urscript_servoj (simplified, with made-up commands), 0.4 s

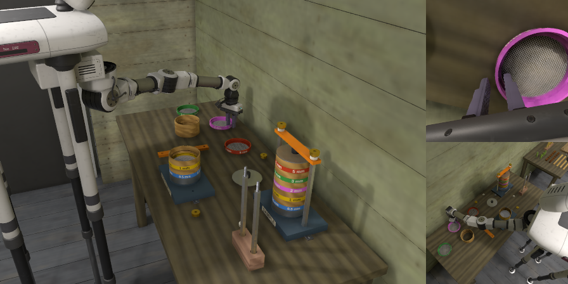R joints -31 82 104 34 82 76 158, 916 166 783, 0 -1 -100, -33 94 -1, 24. Torso joints 665. Base. Camera -88 -1309 1673, 45 75 -49, 85 -52 0
servoj([-0.5333, 1.4381, 1.8157, 0.5858, 1.4310, 1.3232, 2.7499])
rq_move(200)
set_torso([0.665])
set_base([0.000, 0.000, 0.0000])

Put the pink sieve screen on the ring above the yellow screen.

rq_move(255)
set_base([0.000, 0.000, 0.0001])
